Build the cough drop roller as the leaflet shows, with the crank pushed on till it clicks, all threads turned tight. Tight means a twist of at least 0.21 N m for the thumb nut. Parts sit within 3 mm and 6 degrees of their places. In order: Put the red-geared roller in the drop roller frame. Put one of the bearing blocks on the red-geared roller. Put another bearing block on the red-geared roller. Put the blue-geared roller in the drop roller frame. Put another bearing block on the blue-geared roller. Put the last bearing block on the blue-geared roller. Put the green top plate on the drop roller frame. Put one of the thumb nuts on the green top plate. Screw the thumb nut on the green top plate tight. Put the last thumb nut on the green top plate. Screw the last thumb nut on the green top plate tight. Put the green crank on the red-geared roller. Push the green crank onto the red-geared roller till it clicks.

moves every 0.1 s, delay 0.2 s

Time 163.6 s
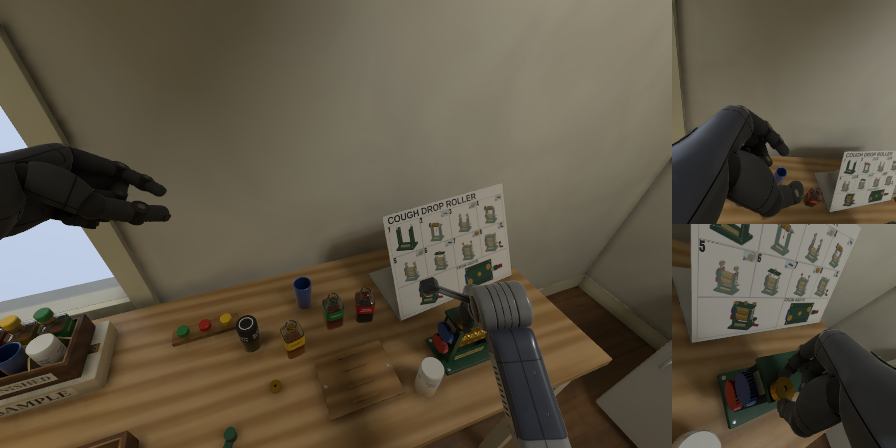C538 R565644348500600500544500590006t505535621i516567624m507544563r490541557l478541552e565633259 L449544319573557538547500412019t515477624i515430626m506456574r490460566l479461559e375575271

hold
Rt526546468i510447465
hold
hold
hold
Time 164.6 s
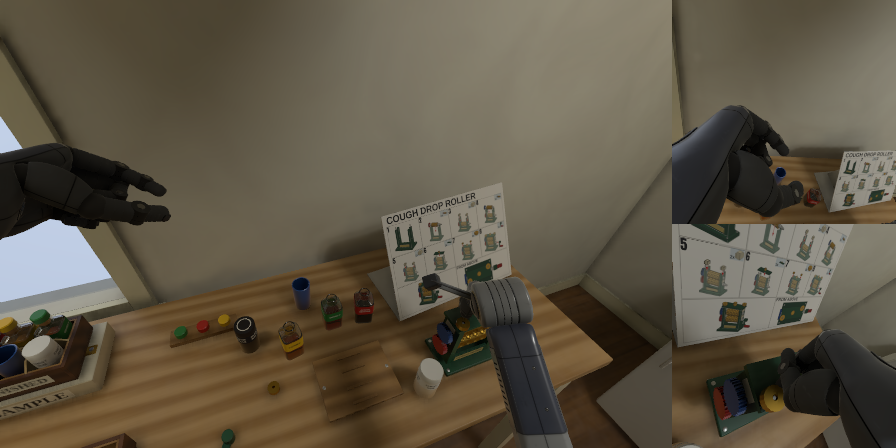C538 R567644349501600500547499588000t533577594i518550620m507545562r490542556l478542551e564633257 L448544319572558538547499412019t515477624i515430626m506456574r490460566l479461559e373575268

Rt497502497
hold
R489498492t498502498r500501500
hold
R489496492t489463528i501494497m499498512r500498510l501497508
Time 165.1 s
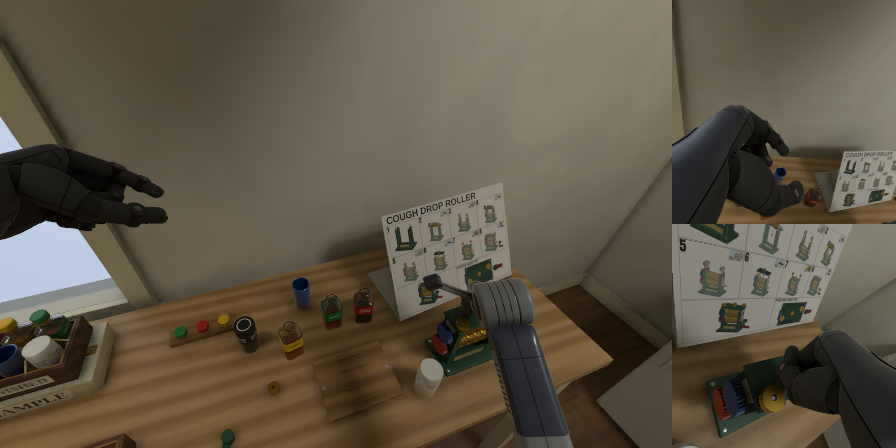C538 R567643349501600501547499588000t531579592i517552621m507545562r490542556l478542551e564633258 L448544318572558538547500412019t515477624i515430626m506456574r490460566l479461559e373575268

R489492491t488446532i497528505l501498508
R489489492t488447527i497532504l501499506
R494487496t490468509i498527501r500500502
R500492500t493481503i499504500l500500501
Rt496493501i500491500
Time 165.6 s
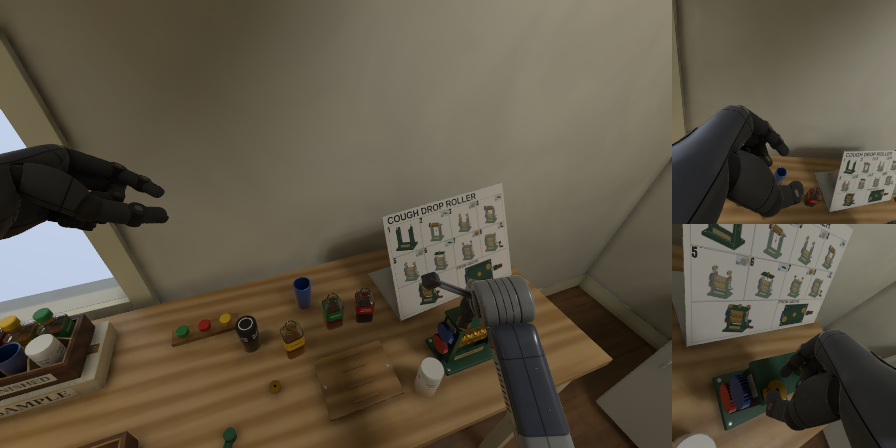C538 R565639348500600500545500589021t519527623i514583626m506543574r490540566l479540559e567632262 L449544319573557538547500412019t515477624i515430626m506456574r490460566l479461559e376575271

Rt499498501i501488500
hold
hold
hold
hold
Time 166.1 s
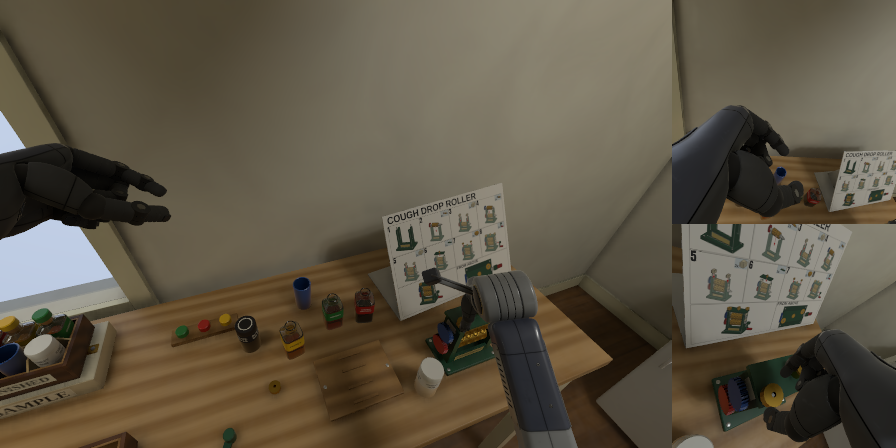C538 R565639348500600500545500589023t515521624i515573626m506543574r490540566l479539560e566632262 L448544319572557538547500412019t515477624i515430626m506456574r490460566l479461559e375575270

R500499500500495500500t500502500i500496500e505499500
R501500500500489500500t501509498i501488498m500500498r500500498l500500498
R502500499500480500500t500503499i500495499m500501500r501500500l500499500
R501499499500471500500t499498500i499503500r500500501
R501499499500468500500t499496501m500500502
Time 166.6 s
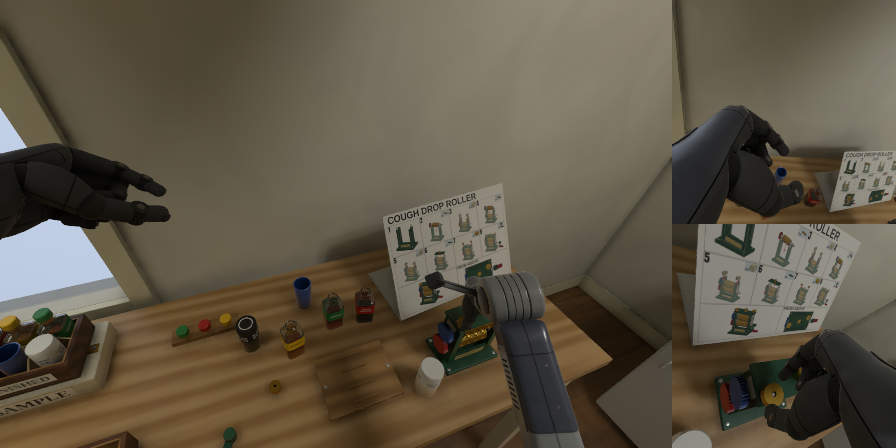C538 R565639349500600500523500597014t516526623i515566625m506543573r490540565l478539559e568632260 L449544319572557538547500412019t515477624i515430626m506456574r490460566l479461559e375575270

R501499499500470500500m500500501
R501499499501481501500
hold
R500500498500499500500
hold
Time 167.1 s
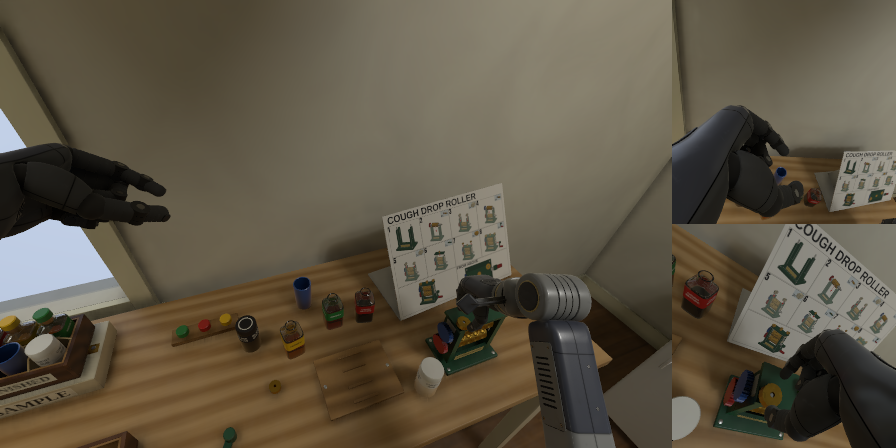C538 R565639349500600500488500599020t515522624i515572625m506544574r490540566l478538560e571631260 L448544319572557538547500412019t515477624i515430626m506456574r490460566l479461559e375575271

hold
R501500498
R501502498
R501506498
R501509498
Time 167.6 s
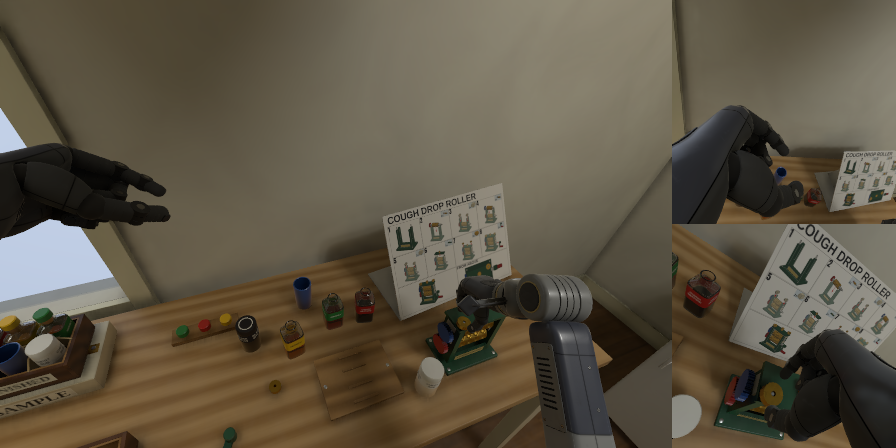C538 R565639348500600500488500599020t515522624i515572625m506544574r490540566l478538560e571631259 L449544319572557538547500412019t515477624i515430626m506456574r490460566l479461559e375575271

R500509499
R500508499
hold
R501501499
hold
